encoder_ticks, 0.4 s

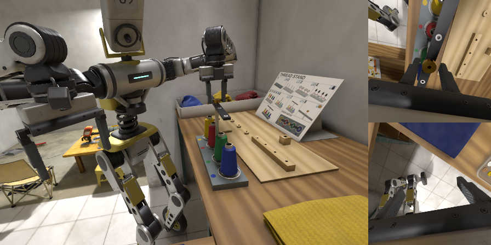R joints 146 84 -127 125 -75 102 -139, 310 -347 1037, 0 0 -100, 0 -100 0, 110. L joints 99 36 -79 111 -77 102 -149, 381 113 1051, 0 0 -100, 72 69 0, 42. Torso joints 397. Base. Camera 681 -445 1208, -60 72 -35, 79 61 -9
3706,3007,601,3475,1192,3209,466,110,3176,2457,1146,3308,1170,3212,347,42,397,0,0,2048

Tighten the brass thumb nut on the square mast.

3706,3007,601,3475,1192,3209,466,110,3214,2461,1102,3307,1192,3182,911,42,397,0,0,2048
